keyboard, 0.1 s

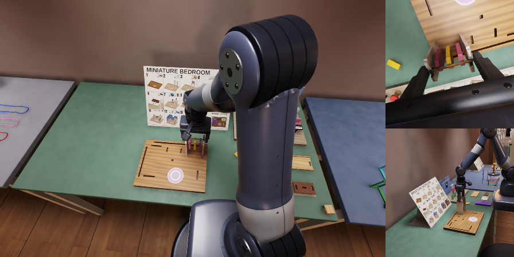R 11 637 392, 0 100 0, -99 0 10, 83. Base. Head 5 55. Camera 787, 0 82 57, 100 0 0

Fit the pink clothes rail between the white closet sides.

> f4 x10
